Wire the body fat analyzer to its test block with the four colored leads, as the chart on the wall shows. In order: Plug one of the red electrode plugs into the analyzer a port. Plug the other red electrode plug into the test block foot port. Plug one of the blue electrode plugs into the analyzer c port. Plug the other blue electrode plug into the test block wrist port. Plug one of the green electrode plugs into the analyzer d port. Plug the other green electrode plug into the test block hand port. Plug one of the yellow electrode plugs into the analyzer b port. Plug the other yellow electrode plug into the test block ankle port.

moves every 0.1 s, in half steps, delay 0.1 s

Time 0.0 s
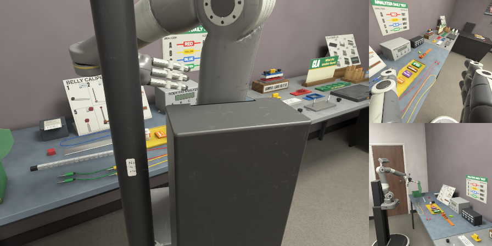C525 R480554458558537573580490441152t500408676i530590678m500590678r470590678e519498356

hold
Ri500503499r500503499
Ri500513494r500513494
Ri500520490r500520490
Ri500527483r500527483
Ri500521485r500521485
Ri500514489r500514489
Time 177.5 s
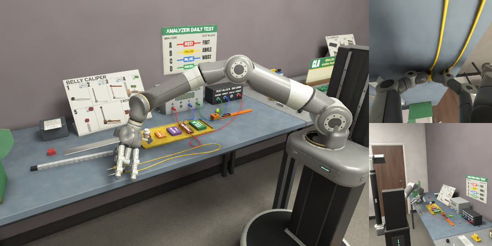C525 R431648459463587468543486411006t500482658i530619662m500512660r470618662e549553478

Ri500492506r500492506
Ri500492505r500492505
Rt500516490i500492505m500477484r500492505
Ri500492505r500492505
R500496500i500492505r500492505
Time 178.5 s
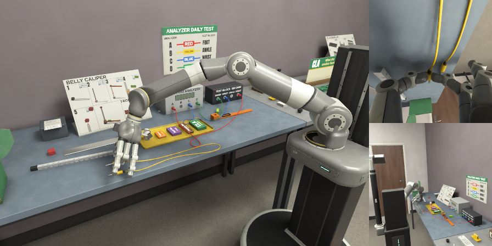C525 R431641459463587469543486411006t500482659i530597675m500511661r470599675e550551478

R538410532509520500500
R552404543511528499500
R560406551512530501500
R562406554513532503500
R564408558513534503500
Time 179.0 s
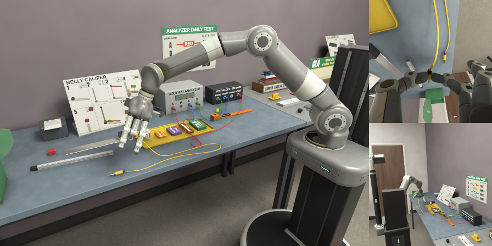C525 R443616470456589486522495403006t500482659i530595676m500511661r470599675e565528473

R566410557513534503500
R571420563510532502500
R577434571505532502500
R583452578502532499500
R586468580498530496500
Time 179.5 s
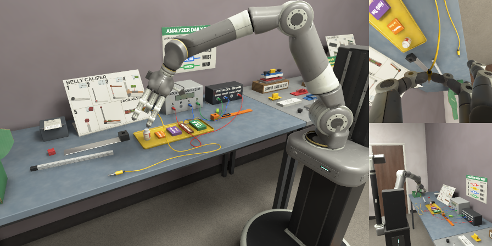C525 R465594491451587508488502401006t500482659i530595676m500511661r470599675e592507466

R590478583496530495500
R591482587493528495500
R591482585493528495500
R591482585496530495500
R590486587496530495500
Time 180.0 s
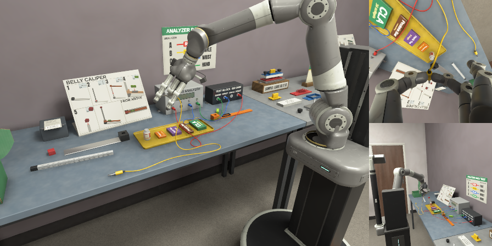C525 R487588512456589515464498407006t500482659i530595676m500511661r470599675e605501467

R585490592495530498500
R573496600495530498500
R561506606496530497500
R546518611497530499500
R535528617498530501500
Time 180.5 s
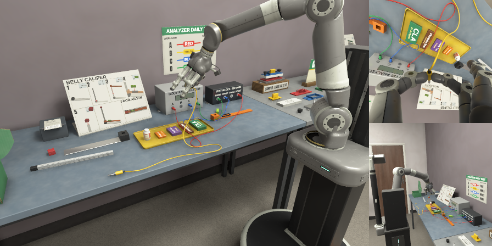C525 R508588539463590522439494421006t500482659i530595676m500511661r470599675e613499469

R527534618498530501500
R517538616498530501500
R501548611499530503500
R482558600500528504500
R473560582502526504500
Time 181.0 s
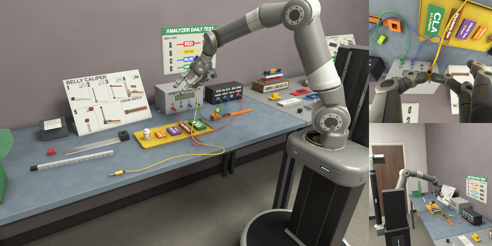C525 R511599571469590530419491441006t500482659i530595676m500511661r470599675e599506480

R471552563502522504500
R476534538502514504500
R490514516
hold
hold
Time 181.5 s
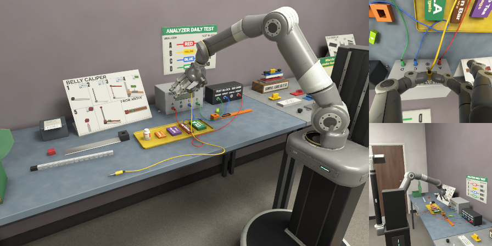C525 R506609583471590534412490453006t500482659i530595676m500511661r470599675e586515489

hold
hold
hold
R499522498e489504496
R499550498503500501500
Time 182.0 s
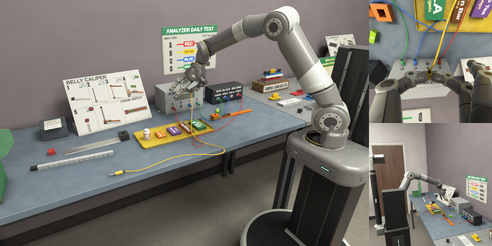C525 R506609583471589534412489453006t500482659i530595676m500511661r470599675e587514488

R496580497504500503500
R496598502504500503500
R488600517504500503500
R480588532
R479562539503500501500
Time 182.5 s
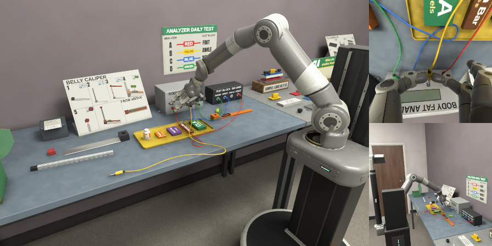C525 R504632585470588536412490453006t500482659i530595676m500511661r470599675e580521492

R484536535
R489516519
R496504506
hold
hold
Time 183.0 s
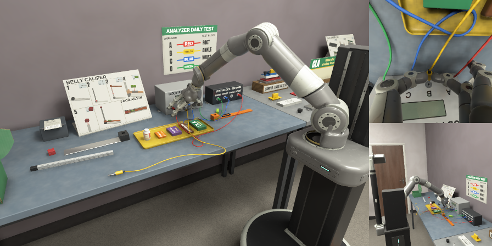C525 R501640591470588537412490453006t500482659i530595676m500511661r470599675e575528499

hold
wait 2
R499500503
R497498508
R496498511500502500500
R496500511
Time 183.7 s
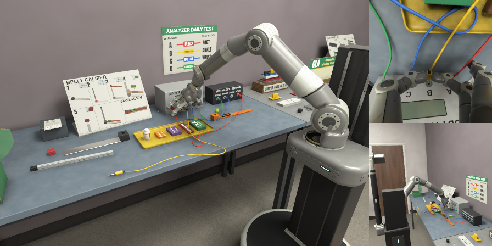C525 R500639592470588537412490453006t500482659i530595676m500511661r470599675e575529499

R495500509
R495500509
R495500509
R495500509
R494498510500498500500
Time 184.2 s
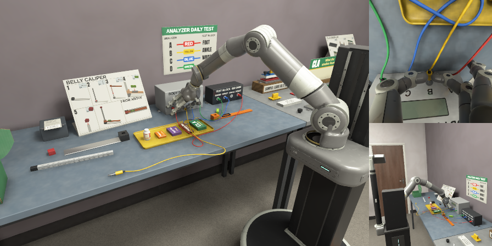C525 R499640595470588537412490454006t500482659i530595676m500511661r470599675e574531501

R495498512500496500500
R496498511500496500500
R494498510501494502500
R493498512501494502500
R492498515501494502500
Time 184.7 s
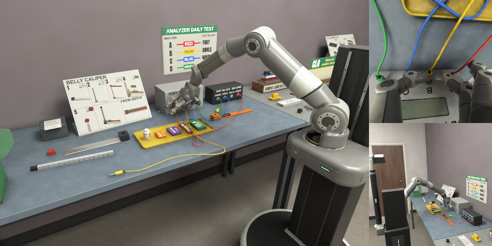C525 R498639597468588536414490450006t500482659i530595676m500511661r470599675e574532504

R493498512500494500500
hold
R500500500500502500500
hold
R500500500500502500500
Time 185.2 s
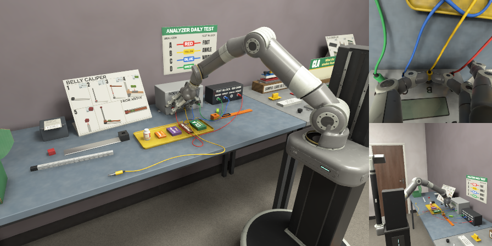C525 R497639598467588535415489448006t500482659i530595676m500511661r470599675e575533506

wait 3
R500498500500504500500t500511493m500483490
Rt500503498m500495497
Rt500499500m500501500
Rt500497500m500502500
Rt500496500m500504500
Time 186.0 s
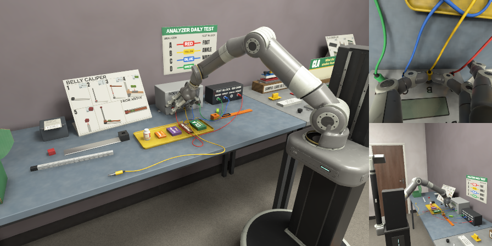C525 R498639598468588535415489448006t500482659i530595676m500512661r470599675e575533505

Rt500495500i500502499m500506500r500502499
Rt500498500i500514492m500505500r500512493
Rt500500499i500520489m500503499r500514491
Ri500518489r500522484
Rt500501500i500513491r500517486
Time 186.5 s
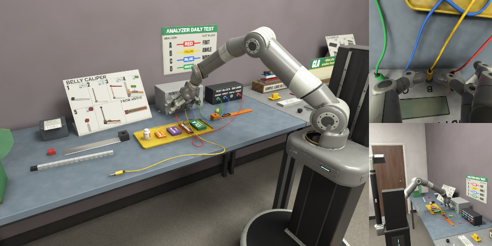C525 R498639598468588536415489449016t500478658i530611668m500518660r470611668e575533505

Rt500501500i500511492
R501500502r500504496
R502500499i500505496r500501499
R505504493503502501500
R506506486505504502500
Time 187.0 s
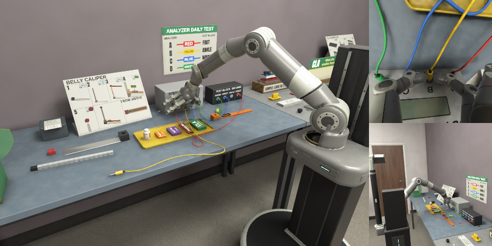C525 R498640598468587536414489450015t500479658i530625657m500518660r470624657e575532504

R504510485505504502500
R501512488503504501500
R501508493
Rt500501500
hold
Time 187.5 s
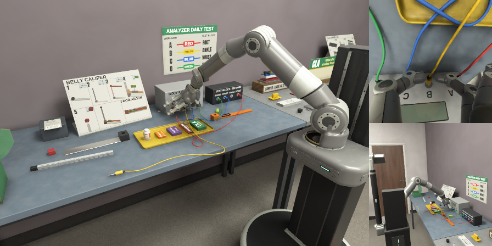C525 R499642595468586539413490452015t500479658i530625657m500518660r470624657e574531502

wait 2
Rt500505500m500495500
R500502500
Rm500495500
Rt500504500m500495500
Rt500499500m500495500
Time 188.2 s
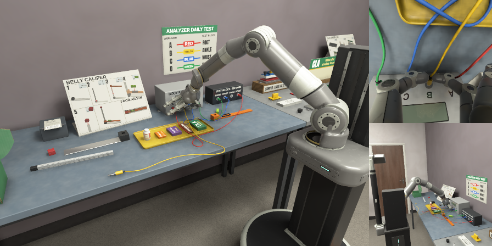C525 R499642595468586539413490452005t500484658i530625657m500513660r470624657e573531502

Rm500495500
Rt500505497i500499501m500493496r500499502
Rt500513492i500496504m500483488r500496504
Rt500520488i500492507m500474480r500493506
Rt500520487i500491507m500472478r500493506
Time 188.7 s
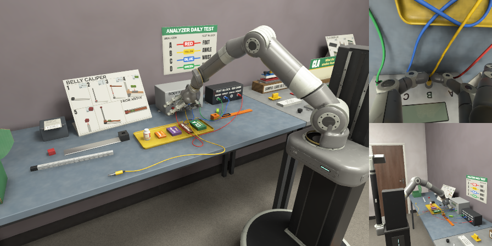C525 R499642595468586539413490452002t500485658i530622659m500510660r470622659e573531502

Rt500519488i500492507m500472480r500492506
Ri500492506r500492506
Rt500519488i500492505r500492506
Ri500492505m500472479r500492505
Ri500494504r500492505
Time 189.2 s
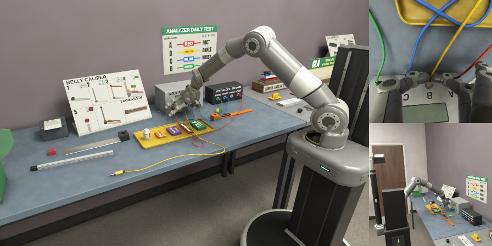C525 R499642595468586539413490452000t500486658i530608670m500510660r470611668e573532502

Rt500519487i500493504r500493504
Ri500495503r500493504
hold
Ri500498501r500496502
hold
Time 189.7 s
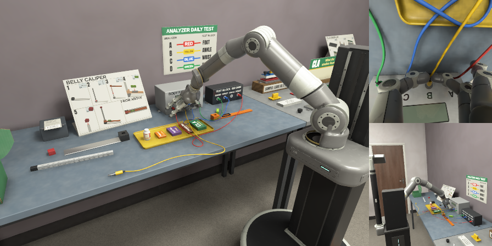C525 R499642595468586539413490452000t500486658i530601674m500510660r470600674e573532502

Rr500497501
Ri500510493r500510494
Ri500517489r500517489
Ri500517489r500517489
Ri500516488r500516488
Ri500511490r500512491
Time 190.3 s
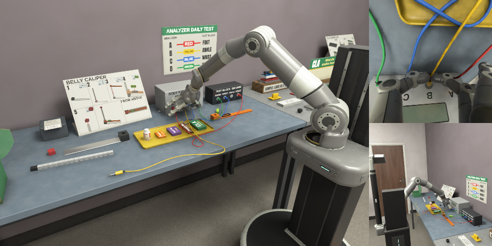C525 R499642595468586539413490452000t500486658i530618663m500510660r470614665e573532502

Rr500509493
Ri500506494r500505496
hold
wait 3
R497498504
R495498507
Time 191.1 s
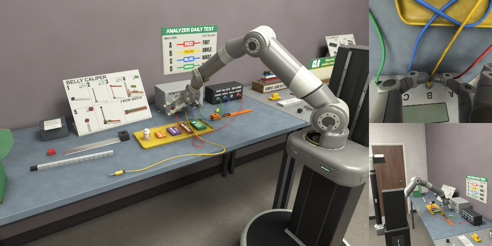C525 R499642595468587539413490452000t500486658i530623658m500510660r470626656e573532502

R494498510
R493496512
R492496515
R489496519
R487494520
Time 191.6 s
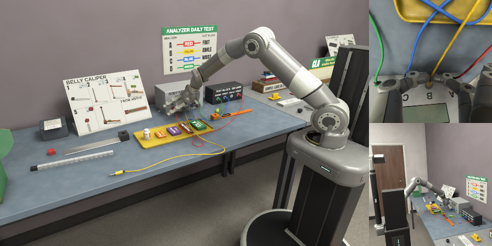C525 R498642596469587539413490452000t500486657i530623658m500509660r470626656e573533503

R487494520
R489494519
R490494516
hold
hold
R495496507
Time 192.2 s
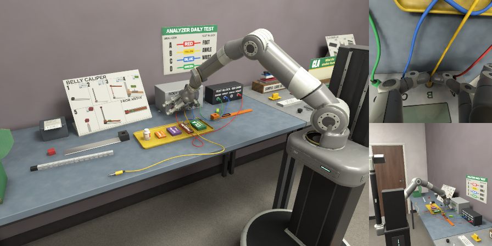C525 R497643598469587539413490452000t500486657i530623658m500509660r470626656e572534504

R499498503
R500498500
R503500496
R502500495
hold
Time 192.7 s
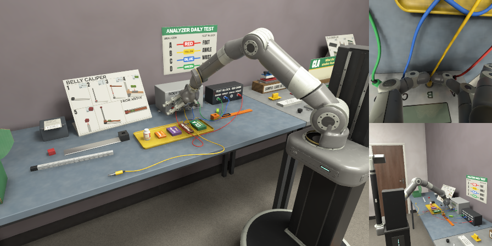C525 R497643598468586539413490452000t500487657i530623658m500510660r470626656e573534504

hold
R502500499t500492501i500503497m500510500r500499501
R501500502t500484501m500518500
Rt500482502m500520500r500499501
Rt500484501i500503497m500512500
Rt500488501m500502500
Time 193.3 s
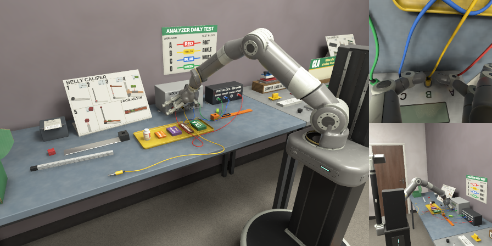C525 R496642598468586539413490452026t500476658i530623658m500525659r470625657e573534504

R508502503t500490501m500499501
R510498502t500492501m500498501
R514492497
R518480491t500494502m500499501
R515466481500500500500t500495502m500499500
